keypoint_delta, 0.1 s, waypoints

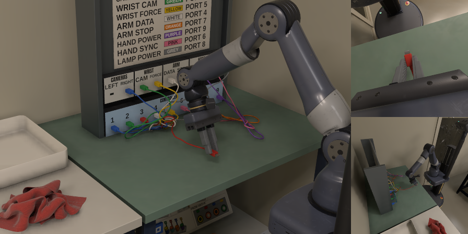R 126 737 1434, 29 89 -34, -76 0 -65, 16. Base. Camera 795, 1 40 91, 100 -2 0

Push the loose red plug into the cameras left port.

R479478523458500465475501498 B500500500
